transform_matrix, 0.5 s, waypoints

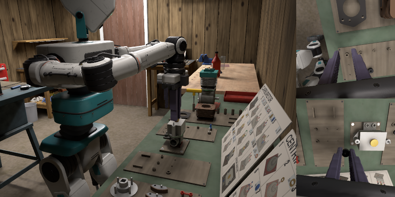R 493 -53 164, 0 0 -100, 12 99 0, 18. L 373 264 96, 0 0 -100, 100 3 0, 30. Base. Camera 732 -863 480, -38 88 -28, 92 39 -3
right matrix: -0.992 0.123 0.003 0.493 0.123 0.992 -0.002 -0.053 -0.003 -0.002 -1.000 0.164; gripper: 0.018
left matrix: -0.027 1.000 0.000 0.373 1.000 0.027 -0.001 0.264 -0.001 0.000 -1.000 0.096; gripper: 0.030
base: 0.000 0.000 0.000

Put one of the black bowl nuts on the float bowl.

right matrix: -0.885 -0.466 0.000 0.476 -0.466 0.885 -0.002 -0.020 0.001 -0.002 -1.000 0.166; gripper: 0.008
